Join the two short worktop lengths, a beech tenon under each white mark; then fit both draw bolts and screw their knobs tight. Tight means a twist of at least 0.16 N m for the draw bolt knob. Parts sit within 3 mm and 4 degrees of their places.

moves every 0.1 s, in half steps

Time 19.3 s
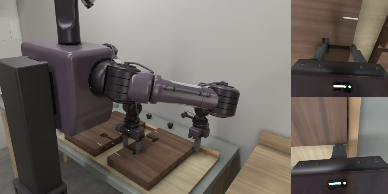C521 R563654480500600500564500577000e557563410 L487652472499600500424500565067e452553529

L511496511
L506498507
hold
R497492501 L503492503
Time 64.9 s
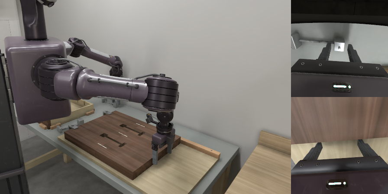C521 R522654462500600500563501577100e508554396 L452655621499600500573500431046e399554579

hold
hold
L497496497500500500474
hold
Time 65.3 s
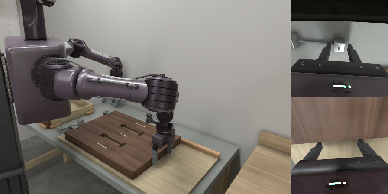C521 R521654462500600500563500577100e508554396 L452657621499600500573500431046e399554579

hold
hold
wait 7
L500496496
hold
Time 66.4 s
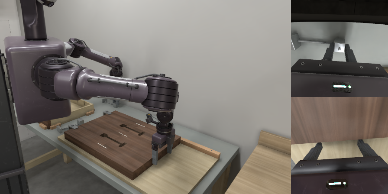C521 R521654462500600500563501577100e508554396 L452657621499600500573500431029e399554579

hold
hold
L499482470501522498500
L501468438501546498500
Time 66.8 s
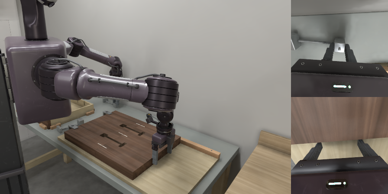C521 R522654462500600499563501577100e508554396 L453655617500600500564500423029e397553580

L503456417500562500500e472458506
L502452408499570502500
L504452405501574503500
L506454403500574500500
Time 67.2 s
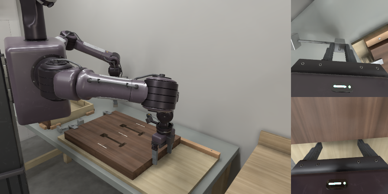C521 R521653462500600500564500577100e508555395 L454646600500600500523500403029e389544581

L508452404500576500500
L509452407500578500500e504466495
L510452405499578502500
L512456406499578502500
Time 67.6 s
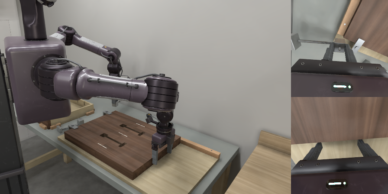C521 R521654462500600500563501577100e508554396 L456635577500600500458500409029e388537580

L515468409500578500500
L516480412500578500500
L520490413500580500500e546480486
L520500418498578499500e552480482
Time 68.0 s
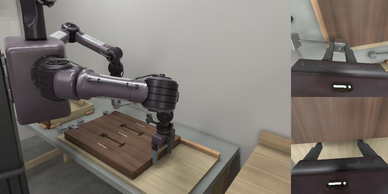C521 R521654462500600500563501577100e508554396 L461632558499600500413499450029e395533578

L521506420500578500500e558486480
L525508422501578498500e561490477
L526512424501578498500e565492472
L527512427498580499500e564494470
